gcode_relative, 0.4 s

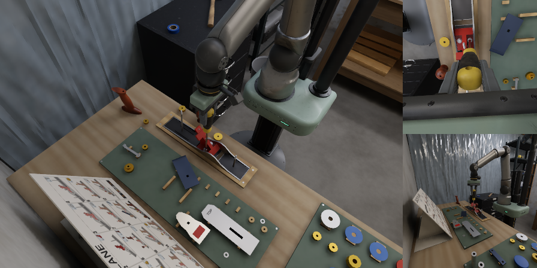R 441 -44 1026, 0 0 -100, 100 1 0, 31. Base. Camera 846 237 1639, -46 -34 -82, -62 78 3

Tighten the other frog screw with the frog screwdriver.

G91 G1 X0.1 Y-4.3 Z-1.9 A0.0 B0.0 C1.6 S21.6
